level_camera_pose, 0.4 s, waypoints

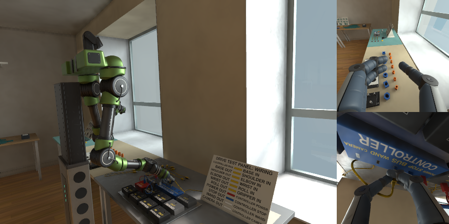R -19 653 1344, 38 80 46, -89 17 43, 0, tips 0 -8 143, 12 -4 142, -12 13 147. L -515 218 2028, -44 35 82, 89 8 45, 24, tips 0 21 145, 12 -19 146, -12 -20 147. Base. Camera 719, -1 11 99, 100 5 0
R495663586538580546411517543000t500500500i500500500m500500500 L371554757456535582589508545024t500500500i500500500m500500500 B500500500

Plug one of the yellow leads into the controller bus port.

R495667586536580548409517539000t500522487i500489493m500474487
